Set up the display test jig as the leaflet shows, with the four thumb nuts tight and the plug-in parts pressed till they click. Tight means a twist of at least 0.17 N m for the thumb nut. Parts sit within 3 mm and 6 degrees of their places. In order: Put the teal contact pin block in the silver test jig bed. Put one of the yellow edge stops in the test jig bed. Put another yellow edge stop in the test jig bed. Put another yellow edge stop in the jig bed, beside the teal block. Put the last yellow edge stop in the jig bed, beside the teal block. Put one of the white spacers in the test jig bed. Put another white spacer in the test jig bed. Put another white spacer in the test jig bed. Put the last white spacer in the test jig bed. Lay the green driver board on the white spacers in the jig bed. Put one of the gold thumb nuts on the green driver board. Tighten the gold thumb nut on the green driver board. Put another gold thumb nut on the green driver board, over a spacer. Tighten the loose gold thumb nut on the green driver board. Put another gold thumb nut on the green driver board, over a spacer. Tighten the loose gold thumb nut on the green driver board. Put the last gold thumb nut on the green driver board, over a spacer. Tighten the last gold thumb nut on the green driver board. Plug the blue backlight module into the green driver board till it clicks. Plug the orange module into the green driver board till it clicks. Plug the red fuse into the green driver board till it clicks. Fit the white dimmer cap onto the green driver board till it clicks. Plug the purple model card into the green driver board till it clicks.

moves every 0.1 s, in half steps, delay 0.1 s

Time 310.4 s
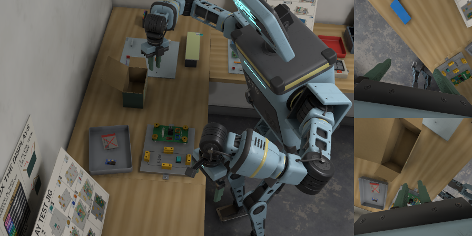C546 R482808632500600494580504560025e519770701 L534787458500600500446500584110e608754449

R448500596499522498500e539494537
R448500596500522500500e536496533
R448504596500520500500
R445500596500520500500
R447498595499522498500
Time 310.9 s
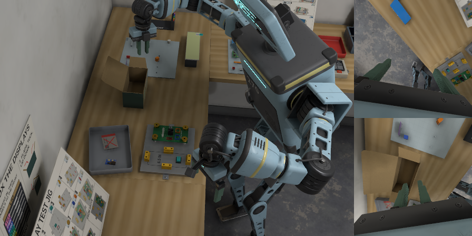C546 R468808658500600492590504543025e527769708 L534787458500600500446500584110e608753449

R448500596499522498500
R450514592499522498500
R453532587499522498500
R463562565500520500500
R477588541500520500500
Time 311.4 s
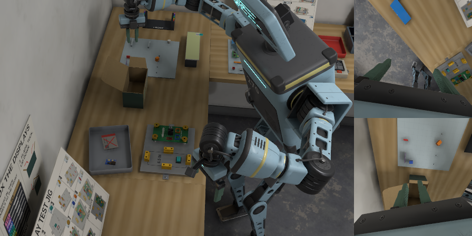C546 R455814681500600490597502524025e528770709 L534786458500600500446500584110e608753449

R489606517499520498500
R497608503499522498500
R502602499499520498500
R502590499500518500500
R500572500500512500500
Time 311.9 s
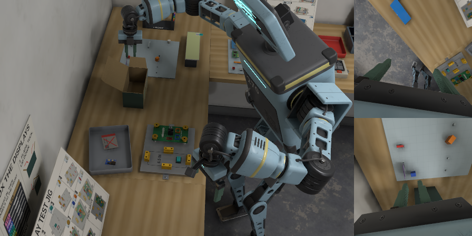C546 R454841683500599489600501505025e528776708 L534787458500600500446500584110e608753449

R502554499
R502530499
hold
hold
R500498500500502500500
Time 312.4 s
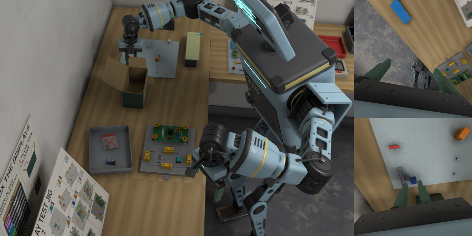C546 R454849683500599489600501503025e527778707 L534786458500600500446500584110e608753449

hold
hold
R500516500
R501530502
R503532500
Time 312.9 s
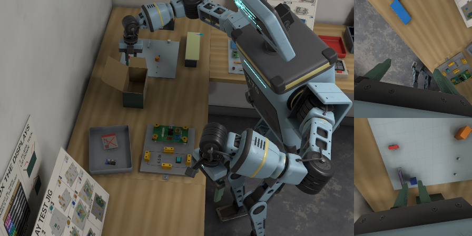C546 R454852683500599489600501502025e527779707 L534787458500600500446500584110e608753449

R502524499498500501500
R502514499
hold
hold
R500500500500500500475
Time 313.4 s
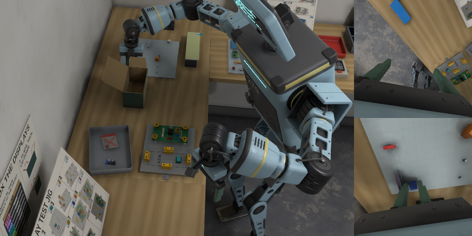C546 R454855683499599489600501502025e527780707 L534787458500600500446500584110e608753449

hold
hold
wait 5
R503476503
R504450507
R504422507
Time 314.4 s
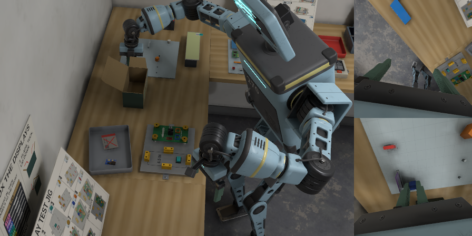C546 R455852683499599489600501502017e528778708 L534787458500600500446500584110e608753449

R503404503500498500500
R500394500502490499500
R499392498502480499500
R497390500500476500500e493474498
R502392496500474500500
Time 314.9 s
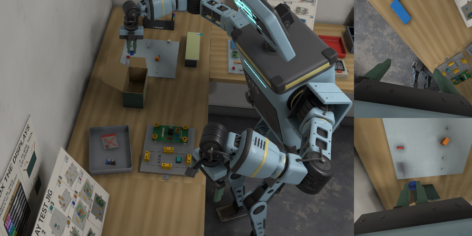C546 R455825684500599489599502512017e529772710 L534787458500600500446500584110e608754449

R514410473499474498500
R526434444500476497500
R537466419502476499500
R544488403500474500500
R548500399499474498500
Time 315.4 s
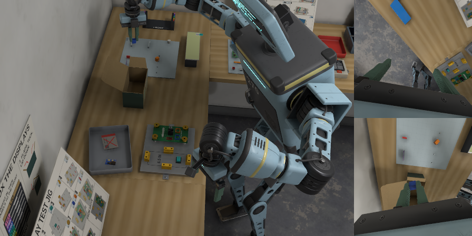C546 R461807671502599490594501535017e527769709 L534787458500600500446500584110e608754449

R548502399499476498500
R548502399499476498500
R548502399499474498500
R548500399500474500500e470498470
R548500399500474500500e465496464
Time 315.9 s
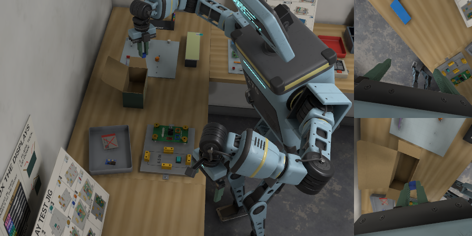C546 R475808644505599491583501556017e521770703 L534787458500600500446500584110e608754449

R548500399499476498500
R548504399499476498500
R545498399498474501500
R547500400500474500500
R548500399499476498500e455498428
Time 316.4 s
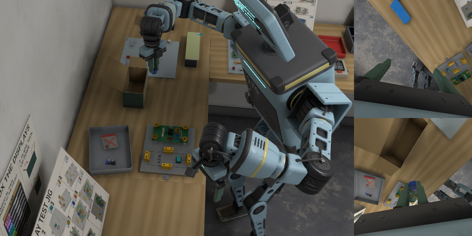C546 R488808617507600493567501574017e510771688 L534786458500600500446500584110e608754449

R548500399499476498500e457496424
R547500400500474500500
R548500402500474500500
R547498400499476498500
R548502399499476498500
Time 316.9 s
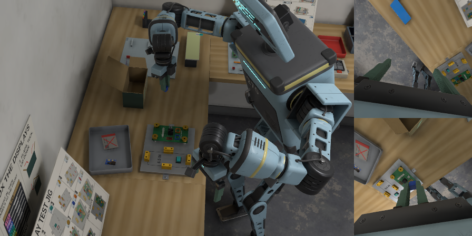C546 R501808590509600495548500588017e499770665 L534786458500600500446500584110e608754449

R547504400500476500500
R545514407498474501500
R532548436498474501500
R517586467499476498500
R505606490499476498500e505548493
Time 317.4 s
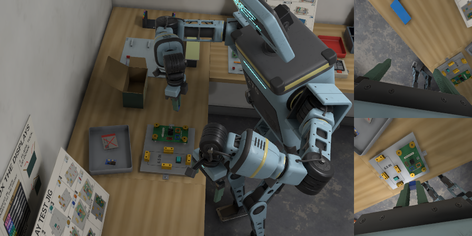C546 R511815568509600498527500596017e497776644 L534787458500600500446500584110e608754449

R502608499500476500500
R501598502500478500500
R503588503500480500500
R500568503498488501500
R500550500498494501500
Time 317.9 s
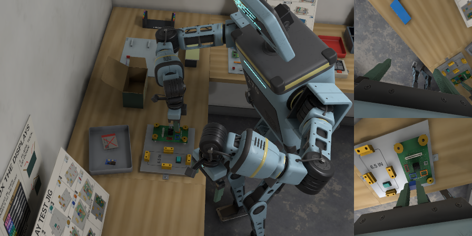C546 R512841568511599500507499600017e499787644 L534787458500600500446500584110e608754449

R500526500
hold
hold
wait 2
R498502501
R498504501
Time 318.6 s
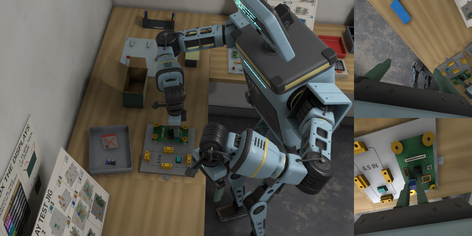C546 R512846568510599499505500600017e499789644 L534787458500600500446500584110e608754449

R501508502
R501510502
R500512500
R500512500
R500512500499498498500
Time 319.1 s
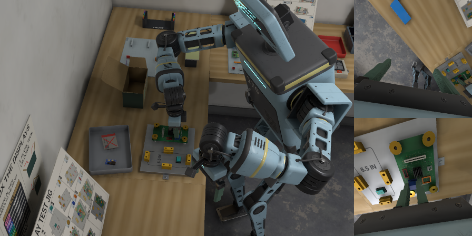C546 R512848568510599500506500600017e499790644 L534787458500600500446500584110e608754449

R500512500
R498516501500500500500
R498520501
R498526501
R497502500
hold
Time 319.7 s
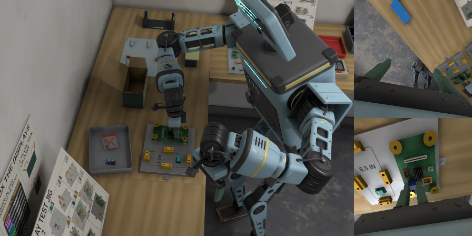C546 R512849568511599499505501600017e500791645 L534786459500600500446500584110e608754449

R499498498
hold
hold
hold
R499500498500500500510
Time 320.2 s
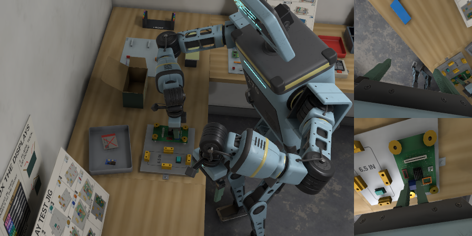C546 R512849568511599499505500600017e500791645 L534786458500600500446500584110e608754449

R497500500500500500508
R500500500
hold
hold
R500500500
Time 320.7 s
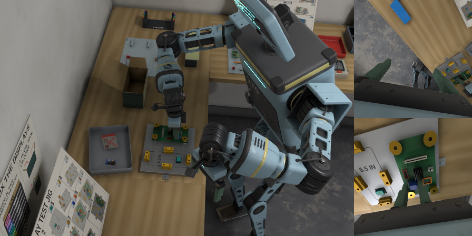C546 R512849568511599499505500600025e500791644 L534786458500600500446500584110e608754449

R500496500500500503500
R500488500499500508500
R501482502500500513500
R503480500500500516500
R502482499500500513500
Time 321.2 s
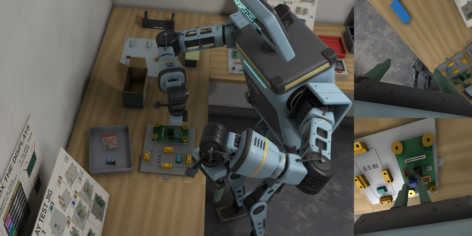C546 R512845568502600499505501600025e499788644 L534786458500600500446500584110e608754449

hold
R500498500
R500500500500500500475
R500500500
hold
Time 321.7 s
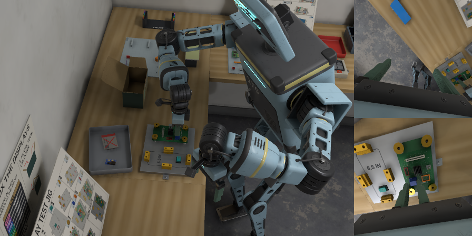C546 R512844568500600499505501600007e499787644 L534787458500600500446500584110e608754449

hold
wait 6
R500502500
R500506500
R500510500
R500510500
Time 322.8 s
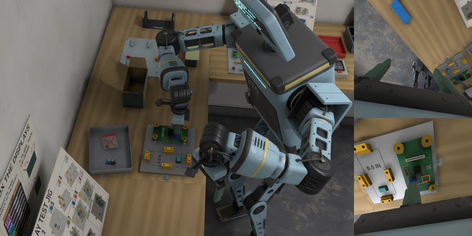C546 R512845568500600499505501600000e499788644 L534787458500600500446500584110e608754449

R500510500
R500510500
R500510500
R500510500
R500514500
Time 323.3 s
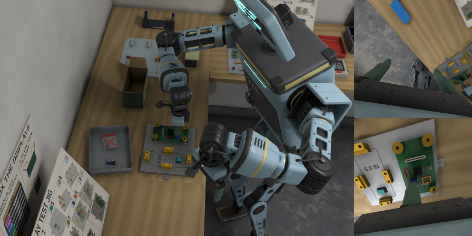C546 R512847568499600499505501600000e499789644 L534786458500600500446500584110e608754449

R500518500
R500522500
R500524500
R500528500
R499502498
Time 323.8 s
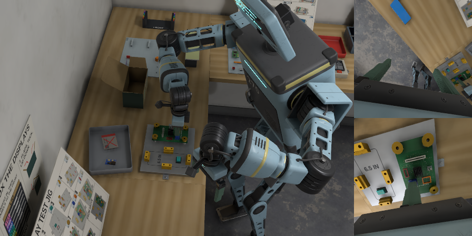C546 R512847568499600499505501600000e499789644 L534786459500600500446500584110e608754449

hold
hold
hold
R500502500 L500500500
hold
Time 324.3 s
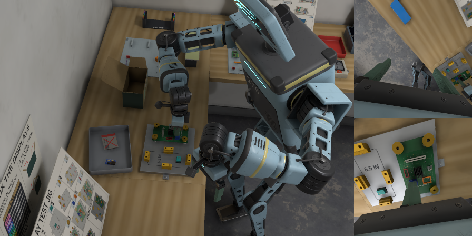C546 R512847568499600499505501600000e499789644 L534787458500600500446500584110e608754449

R501500502
R499488508500502500500
R497470518
R489462543500506500500
R482472575500510500530
R478486597500512500500
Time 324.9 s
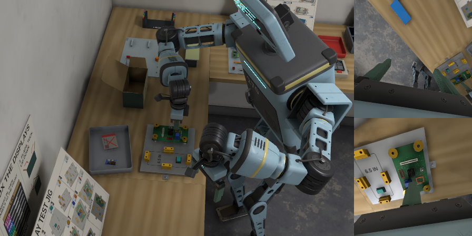C546 R510841577499600499509501600007e499786653 L534787458500600500446500584110e608754449

R474494606500514500500
R475500607502514499500e528482607
R475500607502514499500
R474500606500514500500
R475502607500514500500
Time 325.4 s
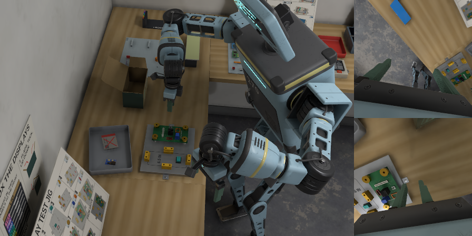C546 R503840605499600499522501598030e507782683 L534787458500600500446500584110e608754449

R475500607502514499500
R475500607502514499500
R478500607503514500500
R481500608501514502500
R481500608500514500500
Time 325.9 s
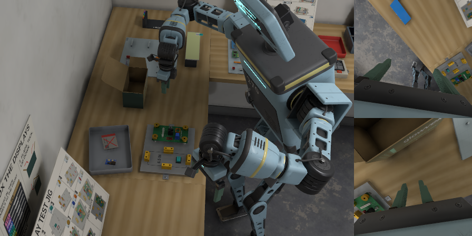C546 R497840634499600499534501594030e525777706 L534787458500600500446500584110e608754449

R482500609500514500500
R482500609500514500500
R484500608500514500500
R484500608502514499500
R484500608503514500500
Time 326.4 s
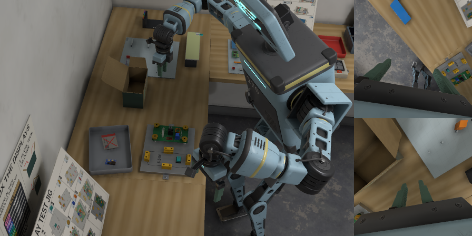C546 R492840663500600499546501589030e543770719 L534787458500600500446500584110e608754449

R482500609501514502500
R485500609500514500500e548490520
R484502608500514500500
R484506605500514500500
R488516597502512499500
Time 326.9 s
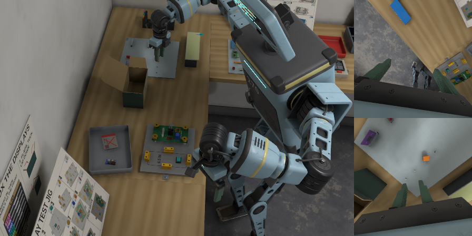C546 R488841693499600499558501582030e555766724 L534787458500600500446500584110e608754449

R487528581503510500500
R491538555501508502500
R498540525
R501528507500502500500
R498512501
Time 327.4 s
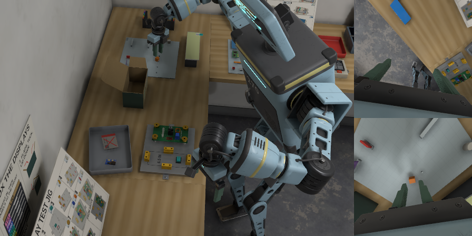C546 R486849705499600499562501578030e555766724 L534787458500600500446500584110e608754449

R499502498
hold
hold
R499512498
R496526498501502502500
R496532498
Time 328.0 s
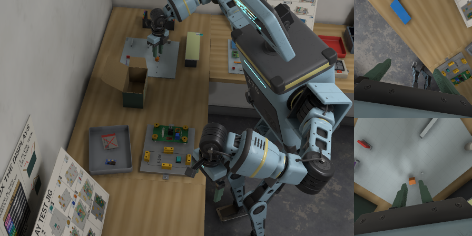C546 R486851705499600500563501578030e554767723 L534787458500600500446500584110e608754449

R499530498
R500520500
hold
hold
R500500500500500500470
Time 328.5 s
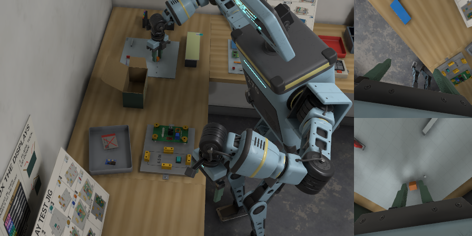C546 R485856705499600500563501577030e552767722 L534787458500600500446500584110e608754449

hold
hold
hold
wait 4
R500476500
R500452494500498500500
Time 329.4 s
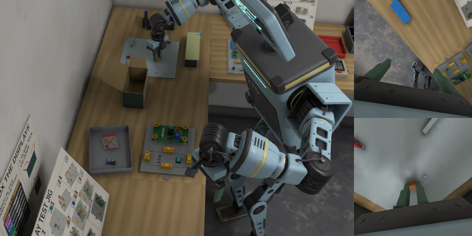C546 R485856705499600500563501577017e553767723 L534787458500600500446500584110e608754449

R502434475500494500500
R507432452500488500500e514498504
R511448426500486500500e500506500
R514470407499486498500
R513488397499486498500
